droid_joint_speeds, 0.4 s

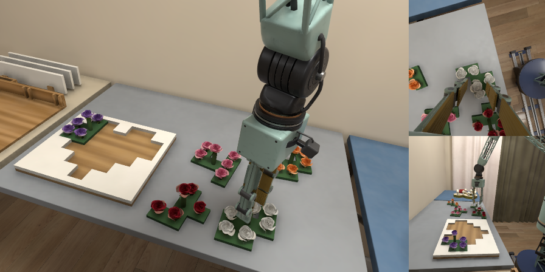R joints 66 49 108 0 24 88, 330 -683 85, 0 0 -100, -44 90 0, 58. Torso joints 193. Base. Camera -2 -369 589, 72 -36 -59, -40 -91 8

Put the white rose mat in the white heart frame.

[0.00, 0.02, 0.00, 0.00, -0.02, 0.00, 0.67, 0.000, 0.000, 0.000, 0.000]
